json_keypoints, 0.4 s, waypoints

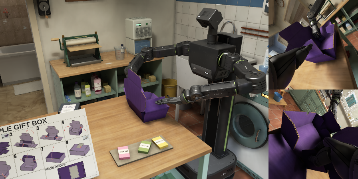R 594 -117 48, 23 0 -97, 0 100 0, 0, tips 14 35 103, 17 45 105, 3 41 104, -10 39 101, -24 40 91. L 534 185 89, 24 -20 -95, -49 82 -30, 24, tips 47 -87 63, 22 -120 82, 4 -129 85, -15 -122 82, -34 -104 70. Base. Camera 1286 1137 765, -44 -80 -41, -87 49 -3
{"right": {"points": [566.7, -116.9, 165.1, 594.2, -127.1, 48.3, 594.1, -107.1, 48.2], "thumb": [14.1, 34.6, 102.9], "index": [17.2, 44.5, 105.0], "middle": [3.4, 41.1, 104.4], "ring": [-9.7, 38.8, 101.2], "little": [-23.6, 39.7, 91.5]}, "left": {"points": [505.1, 208.7, 203.4, 523.2, 203.1, 82.9, 545.0, 166.6, 96.0], "thumb": [46.8, -87.0, 62.8], "index": [21.5, -119.6, 81.5], "middle": [3.5, -128.5, 85.5], "ring": [-14.9, -121.7, 82.1], "little": [-33.7, -104.3, 70.5]}, "base": [0.0, 0.0, 0.000]}

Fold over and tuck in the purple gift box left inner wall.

{"right": {"points": [559.5, -117.6, 149.4, 588.5, -127.9, 33.0, 588.4, -107.5, 33.0], "thumb": [13.2, 66.7, 82.9], "index": [15.1, 18.6, 89.0], "middle": [4.4, 30.2, 98.4], "ring": [-9.6, 37.7, 101.1], "little": [-23.3, 40.4, 91.4]}, "left": {"points": [505.6, 208.1, 203.4, 523.6, 202.9, 82.7, 545.7, 165.8, 96.1], "thumb": [47.7, -86.7, 62.4], "index": [23.4, -120.6, 80.8], "middle": [3.5, -128.0, 86.0], "ring": [-15.0, -121.8, 82.0], "little": [-34.1, -104.1, 71.0]}, "base": [-0.1, -0.1, 0.000]}
